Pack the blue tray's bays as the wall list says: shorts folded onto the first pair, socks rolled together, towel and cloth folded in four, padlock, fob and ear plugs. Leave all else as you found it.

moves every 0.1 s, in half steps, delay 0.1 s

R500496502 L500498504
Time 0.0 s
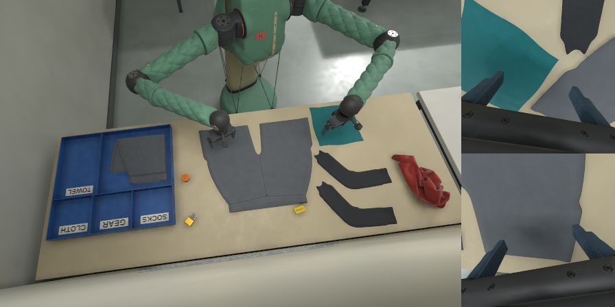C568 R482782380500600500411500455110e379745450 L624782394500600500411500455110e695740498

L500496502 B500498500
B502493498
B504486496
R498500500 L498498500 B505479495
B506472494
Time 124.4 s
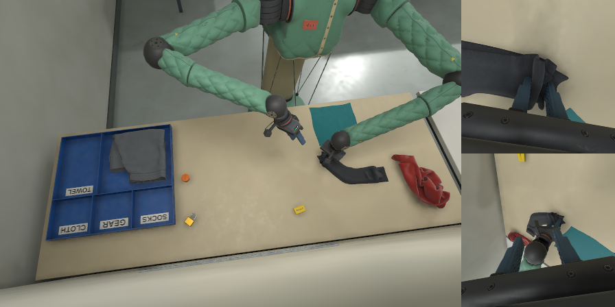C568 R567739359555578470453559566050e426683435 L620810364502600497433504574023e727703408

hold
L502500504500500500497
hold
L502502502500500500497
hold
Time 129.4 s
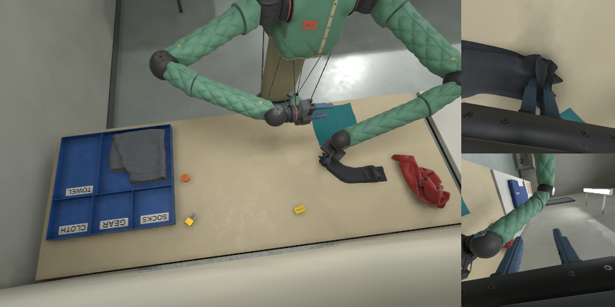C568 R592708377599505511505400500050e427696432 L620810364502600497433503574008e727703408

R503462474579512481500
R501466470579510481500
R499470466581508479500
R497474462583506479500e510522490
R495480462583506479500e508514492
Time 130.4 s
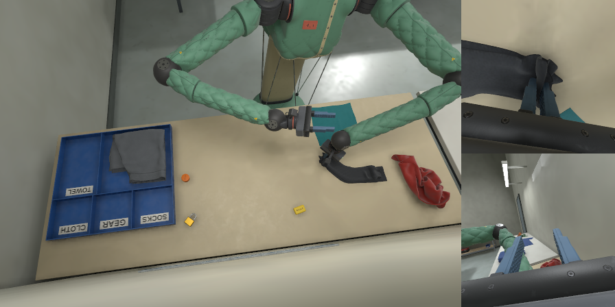C568 R589697356593473476477505403050e428706431 L620810364502600497433503574008e727703408

R491508462579498475500
R491512466577498473500
R491516470575496473500
R491520472573496473500e506510494
R491520474573496471500
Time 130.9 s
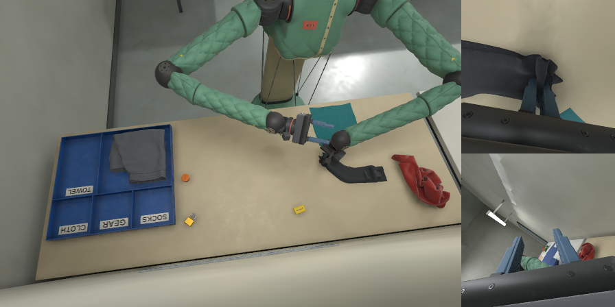C568 R586702346588475459491575434050e428710432 L620810364502600497433503574008e727703408

R493522480571496471500
R495524482569496471500
R497522486565494474500
R498524488565494474500
R498522490563496472500
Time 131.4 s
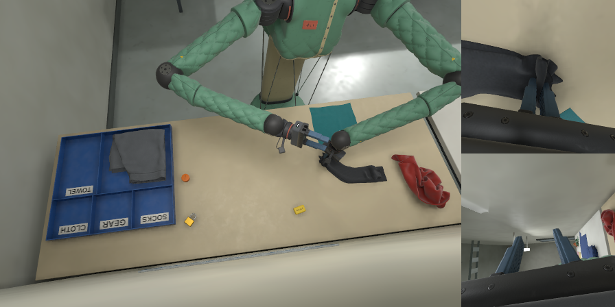C568 R583709340585483450517598495050e428713432 L620810364502600497433503574008e727703408

R500520494559496472500
R500522496557496474500
R500520498555496474500e508530498
R502518500551496476500
R502518502549494476500
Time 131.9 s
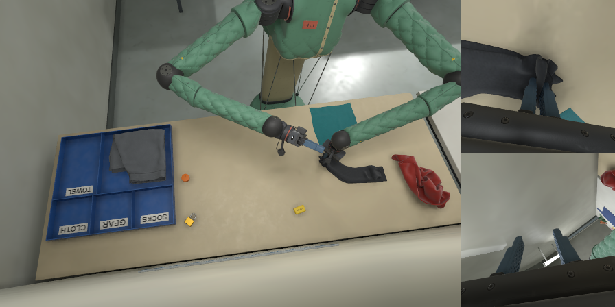C568 R582716337583491446540578548050e428715433 L620810364502600497433503574008e727703408

R502514502545496478500
R502514502543496478500
R504508504539496479500
R502512504537498481500
R502508504533498483500
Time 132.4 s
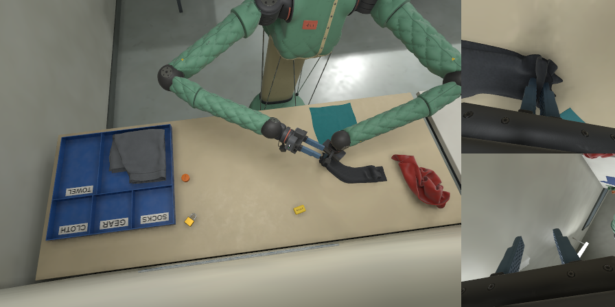C568 R582721337584496446550542576050e429718434 L620810364502600497433503574008e727703408

R504506504531498485500
R504506506527498485500
R502504506524498487500
R502504504520498489500
R502500504518498491500
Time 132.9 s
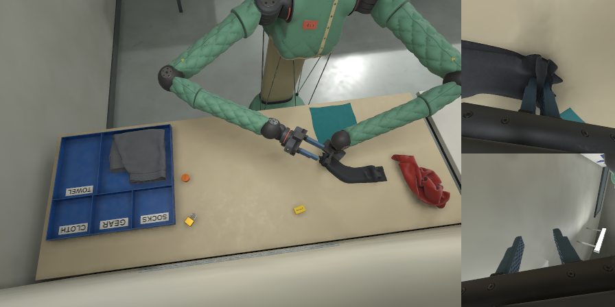C568 R582723338585498447553513584050e429719434 L620810364502600497433503574008e727703408

R504502504514498491500
R502498504510498494500
R502500504508500496500
R502496504504500498500
hold
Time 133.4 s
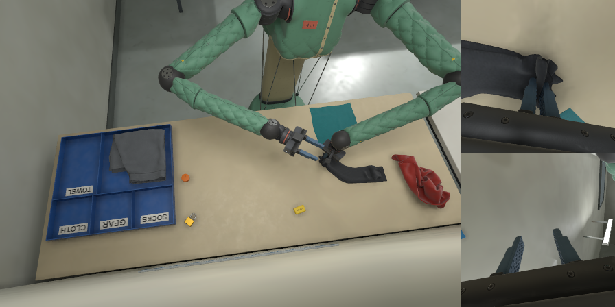C568 R582724338585498448552500585050e429721434 L620810364502600497433503574008e727703408

R502496502
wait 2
L506486500502502500500
L510466498502504500500
L512444494502506502500e506472502
L514428491502508502500
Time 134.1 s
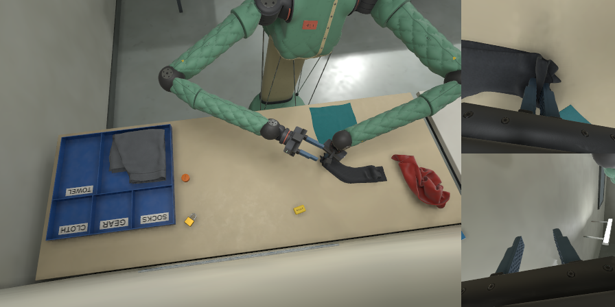C568 R582724338585498448552500585050e429721434 L621807364502600498434503575007e728702409

L514422489502510502500
L511422486502510502500
L509424484502512500500e500466500
L505424482500516500500e496466498
L503426482500522500500e498470500
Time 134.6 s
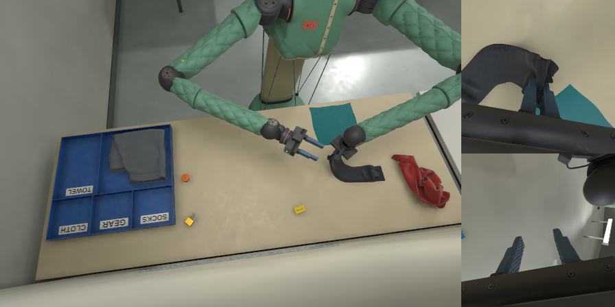C568 R582724338585499448552500585050e429721435 L624787359500600499441501581007e733690411

L503424478500526500500e494468498
L503422474500528500500e488470494
L503426474500528500500e488472494
L503426474500528500500
L503426472500528500500
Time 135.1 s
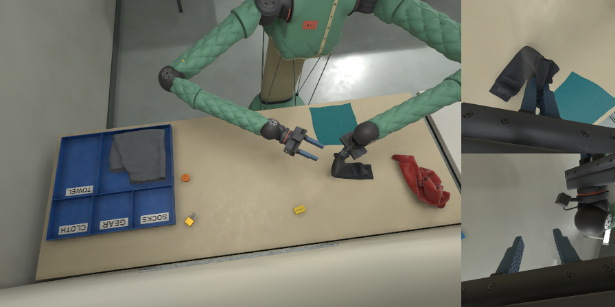C568 R582724338585499448552500585050e429721435 L625767353500600499462501592007e733680412

L503432474500528500500
L501434474500528500500
L497434474500530500500e478480489
L491434472500532500500e474478487
L487436472500532500500e467482483
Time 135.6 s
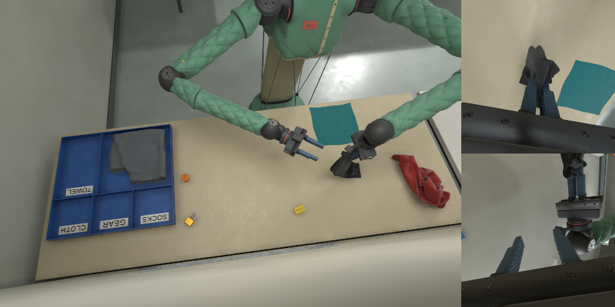C568 R582724338585499448552500585050e429721435 L625748344500600500489500599007e731673412

L481438471500532500500
L477438471500532500500
L475444473498532500500
L471448475498532500500
L467454479500532500500e449488476
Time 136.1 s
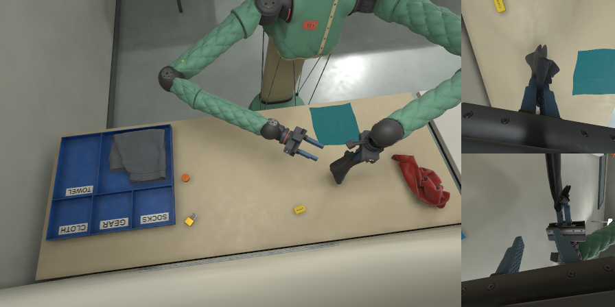C568 R582724338585498448552500585050e429721434 L619732336500600500519500598007e723667409

L457460482500530500500
L447462482498528500500
L445470486498522500500
L446474488500520500500
L458482492500516500500e445502478
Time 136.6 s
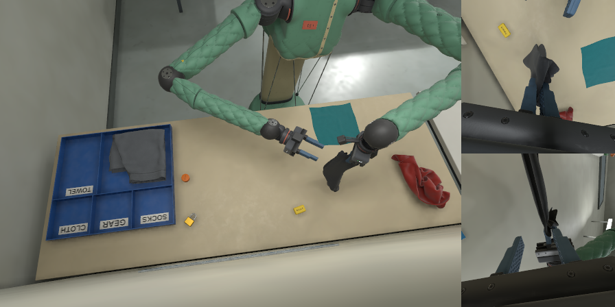C568 R582724338585498448552500585050e429721434 L606722330500600500544500590007e710663403

L470486495500512500500
L488490500
L498496502498502502500
hold
hold
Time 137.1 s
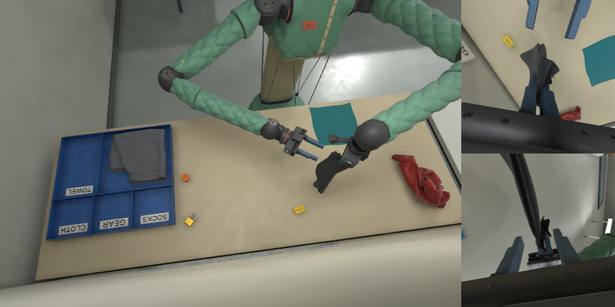C568 R582724338585498448552500585050e429720434 L598719328500600500552500585007e704662401

hold
hold
L502496504
hold
hold
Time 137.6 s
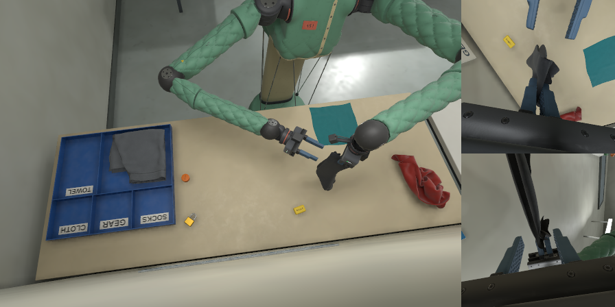C568 R582724338585498448552500585050e429721434 L598719328499600500552501585007e704662401

hold
hold
hold
hold
hold
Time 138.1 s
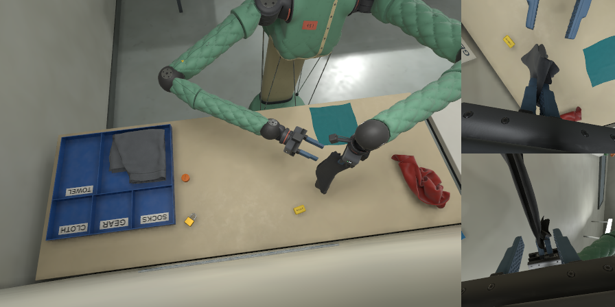C568 R582724338585498448552500585050e429721434 L599719328499600500552501585007e704662401

hold
hold
hold
hold
hold
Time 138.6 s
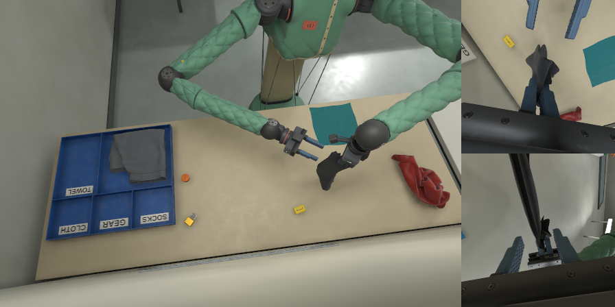C568 R582724338585498448552500585050e429721434 L599719328499600500552501585007e704662401

hold
hold
hold
hold
hold
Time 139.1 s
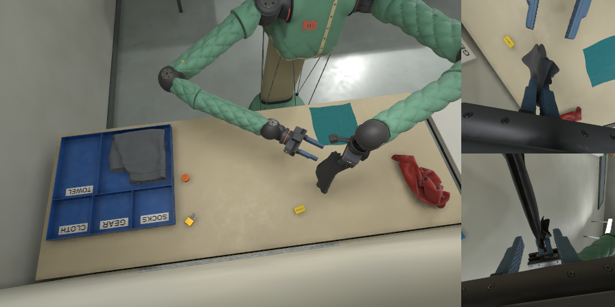C568 R582724338585498448552500585050e429721434 L599719328499600500552501585007e704662401

hold
hold
hold
hold
hold
